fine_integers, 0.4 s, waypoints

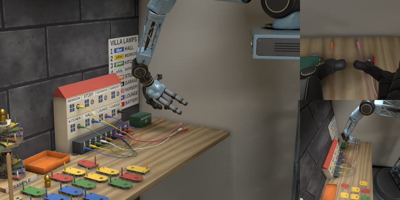R 575 -540 102, -36 -44 -82, -87 49 11, 16, tips 0 -21 158, 30 125 157, 0 18 160, -30 122 159. Base. Camera 234 1792 709, 17 -96 -23, -98 -17 0
57542,-54024,10198,13312,-21847,2705,1557,0,-2067,15802,3034,12503,15661,0,1820,16043,-3034,12240,15909,0,0,0

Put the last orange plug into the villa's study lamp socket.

60208,-61760,3637,12619,-22806,2060,1588,0,-2055,15801,3034,12553,15611,0,1811,16051,-3034,12515,15646,-4,-1,2
